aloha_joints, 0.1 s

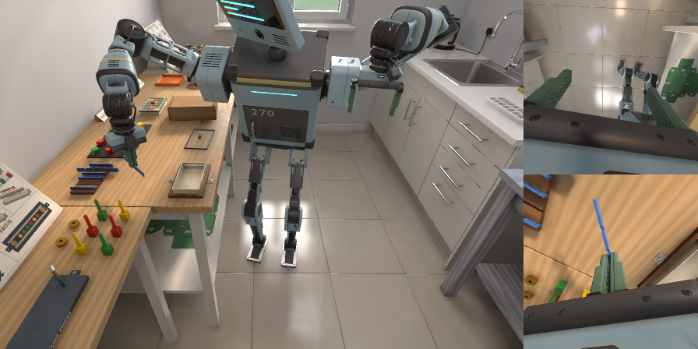R joints -2 126 14 105 -65 62 -31, 471 -435 92, 4 -2 -100, -82 57 -4, 2. L joints 30 129 27 122 -43 90 -140, 332 320 299, 0 0 -100, 0 -100 0, 110. Torso joints 394. Base. Camera 1206 154 675, -78 -15 -60, -19 98 1
[0.524, 2.249, 0.464, 2.121, -0.746, 1.570, -2.439, 1.00, -0.044, 2.206, 0.238, 1.837, -1.133, 1.074, -0.544, 0.02, 0.394, 0.000, 0.000, 0.000]

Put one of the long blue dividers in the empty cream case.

[0.525, 2.248, 0.463, 2.121, -0.746, 1.570, -2.439, 1.00, -0.020, 2.264, 0.226, 1.942, -1.130, 1.005, -0.272, 0.04, 0.394, 0.000, 0.000, 0.000]
